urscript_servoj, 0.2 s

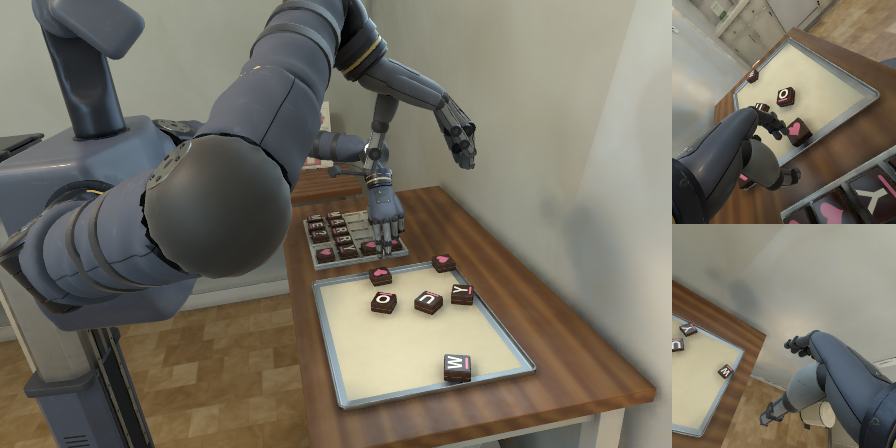R joints 116 42 -76 111 -96 99 -113, 489 -141 408, 0 0 -100, 100 0 0, 96, tips 15 -12 123, 21 106 124, 4 106 125, -13 107 122, -28 104 102. L joints 65 66 -75 93 114 -67 -71, 483 292 70, 0 0 -100, -3 100 0, 52, tips 15 -13 124, 23 -81 126, 7 -81 126, -10 -40 66, -22 -39 60. Torso joints 719. Camera 374 -742 601, 1 91 -41, 99 -5 -10
servoj([2.0162, 0.7324, -1.3309, 1.9304, -1.6743, 1.7210, -1.9694]) # right
rq_move(0) # right
set_thumb([0.015, -0.012, 0.123]) # right
set_index([0.021, 0.106, 0.124]) # right
set_middle([0.004, 0.106, 0.125]) # right
set_ring([-0.013, 0.107, 0.122]) # right
set_little([-0.028, 0.104, 0.102]) # right
servoj([1.1367, 1.1466, -1.3139, 1.6259, 1.9963, -1.1688, -1.2352]) # left
rq_move(116) # left
set_thumb([0.015, -0.013, 0.124]) # left
set_index([0.023, -0.081, 0.126]) # left
set_middle([0.007, -0.081, 0.126]) # left
set_ring([-0.010, -0.040, 0.066]) # left
set_little([-0.022, -0.039, 0.060]) # left
set_torso([0.719])

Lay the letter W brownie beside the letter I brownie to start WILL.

servoj([2.0167, 0.7329, -1.3302, 1.9296, -1.6733, 1.7212, -1.9703]) # right
servoj([1.1739, 1.0136, -1.3417, 1.6387, 1.9345, -1.1474, -1.1326]) # left
rq_move(115) # left
set_ring([-0.010, -0.041, 0.065]) # left
set_little([-0.021, -0.039, 0.060]) # left
